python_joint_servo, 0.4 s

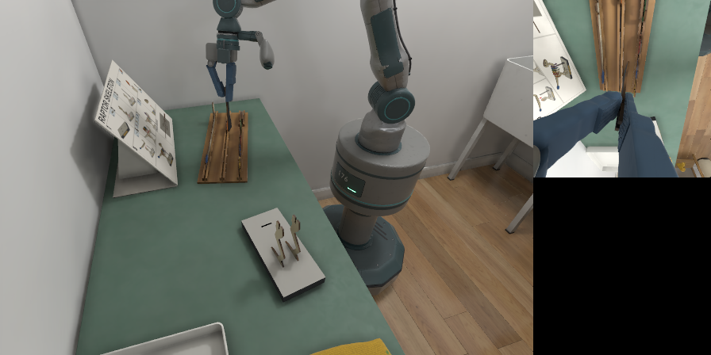R joints 32 18 90 18 68 -81, 540 -230 228, 23 20 -95, -68 73 -1, 3. Torso joints 41. Camera 923 531 649, -43 -61 -66, -82 57 0
arm.servo_j([0.553, 0.310, 1.564, 0.318, 1.192, -1.415])
arm.gripper.move(0.003)
torso.move(0.041)

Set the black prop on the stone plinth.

arm.servo_j([0.340, 0.223, 1.717, 0.264, 0.983, -0.951])
arm.gripper.move(0.000)
